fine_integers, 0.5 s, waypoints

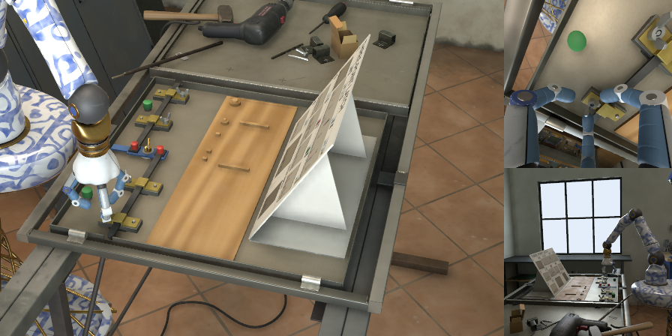R 400 -189 931, 0 -1 -100, 99 10 0, 40, tips 0 -28 132, 24 14 133, -24 14 133. Base. Camera 1014 -1362 2024, -20 77 -61, 97 26 1
39996,-18941,93133,21020,23301,-111,3982,0,-2843,13236,2379,1412,13294,-2382,1402,13258,0,0,0

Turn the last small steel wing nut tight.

42074,-20430,93119,21008,23387,-37,3976,0,-2865,13289,2389,1408,13287,-2343,1351,13225,8,1,-2
